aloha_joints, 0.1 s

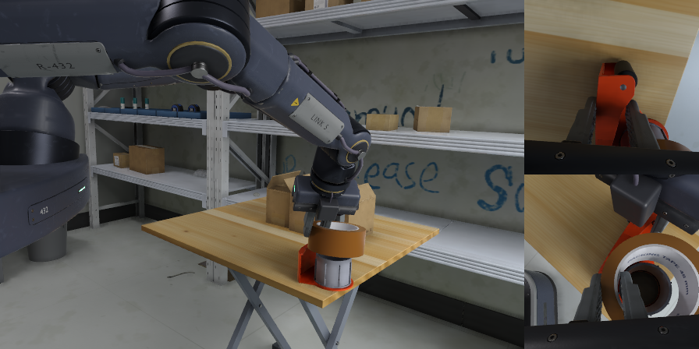R joints 2 86 38 53 -35 50 -60, 598 96 668, -3 53 -85, 100 -3 -6, 19. L joints 9 81 19 45 -45 61 -115, 652 185 617, 0 -1 -100, 73 -68 0, 31. Torso joints 409. Camera 426 -623 905, 9 98 -18, 100 -9 3
[0.164, 1.412, 0.329, 0.778, -0.783, 1.070, -2.011, 0.28, 0.039, 1.493, 0.663, 0.933, -0.613, 0.866, -1.053, 0.17, 0.409]

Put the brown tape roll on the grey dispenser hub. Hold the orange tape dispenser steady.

[0.164, 1.411, 0.330, 0.778, -0.782, 1.071, -2.011, 0.00, 0.037, 1.508, 0.661, 0.923, -0.615, 0.857, -1.059, 0.00, 0.409]
